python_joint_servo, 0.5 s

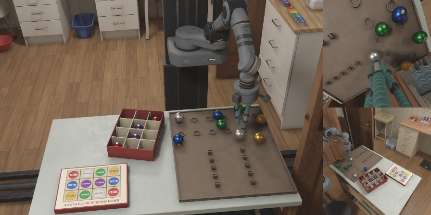R joints -53 46 40 93 -15 55 74, 556 172 97, -1 0 -100, -99 -15 1, 22. Torso joints 774. Base. Camera 1796 -216 1164, -79 3 -61, 7 100 -4
arm.servo_j([-0.917, 0.798, 0.703, 1.630, -0.256, 0.954, 1.290])
arm.gripper.move(0.022)
torso.move(0.774)
base.move(0.000, 0.000, 0.000)

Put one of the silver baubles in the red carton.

arm.servo_j([-0.900, 0.798, 0.718, 1.620, -0.256, 0.943, 1.277])
